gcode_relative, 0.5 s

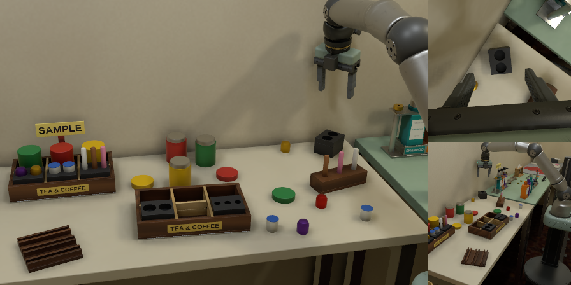R 76 -634 1006, -12 -10 -99, -62 78 0, 75. Camera 745 754 1573, -21 -87 -44, -97 23 2

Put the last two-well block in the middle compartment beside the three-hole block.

G91 G1 X0.5 Y0.5 Z-29.1
